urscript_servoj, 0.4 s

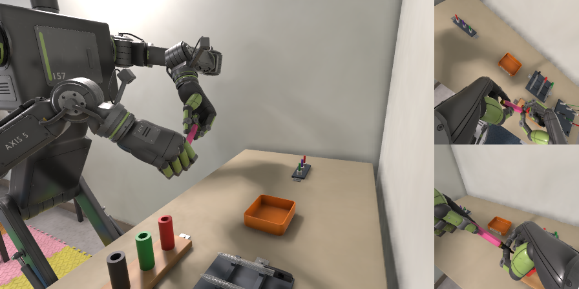R joints 25 25 -27 112 42 -72 43, 479 -55 905, -8 55 -83, 99 14 -1, 0, tips 18 36 105, 19 55 108, 7 43 69, -10 40 61, -21 40 55. L joints 79 39 -86 118 -122 68 -25, 467 16 964, 13 -81 -57, -54 -54 65, 1, tips 15 -36 124, 16 -58 125, 7 -45 63, -10 -43 56, -22 -42 51. Torso joints 417. Base. Camera 786 -435 1087, -47 84 -27, 88 48 -4
servoj([0.4413, 0.4318, -0.4760, 1.9579, 0.7413, -1.2564, 0.7523]) # right
rq_move(255) # right
set_thumb([0.018, 0.036, 0.105]) # right
set_index([0.019, 0.055, 0.108]) # right
set_middle([0.007, 0.043, 0.069]) # right
set_ring([-0.010, 0.040, 0.061]) # right
set_little([-0.021, 0.040, 0.055]) # right
servoj([1.3729, 0.6798, -1.5050, 2.0577, -2.1284, 1.1790, -0.4397]) # left
rq_move(252) # left
set_thumb([0.015, -0.036, 0.124]) # left
set_index([0.016, -0.058, 0.125]) # left
set_middle([0.007, -0.045, 0.063]) # left
set_ring([-0.010, -0.043, 0.056]) # left
set_little([-0.022, -0.042, 0.051]) # left
set_torso([0.417])
set_base([0.000, 0.000, 0.0000])

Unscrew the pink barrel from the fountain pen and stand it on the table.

servoj([0.4406, 0.4323, -0.4756, 1.9587, 0.7405, -1.2565, 0.7521]) # right
set_thumb([0.020, 0.052, 0.096]) # right
set_index([0.022, 0.040, 0.097]) # right
set_middle([0.007, 0.043, 0.065]) # right
set_ring([-0.010, 0.040, 0.058]) # right
set_little([-0.021, 0.041, 0.052]) # right
servoj([1.3797, 0.5383, -1.3703, 1.6907, -1.4993, 1.4425, -0.1580]) # left
rq_move(255) # left
set_thumb([0.018, -0.058, 0.115]) # left
set_index([0.021, -0.034, 0.114]) # left
set_ring([-0.011, -0.043, 0.056]) # left
set_base([0.000, 0.000, -0.0002])
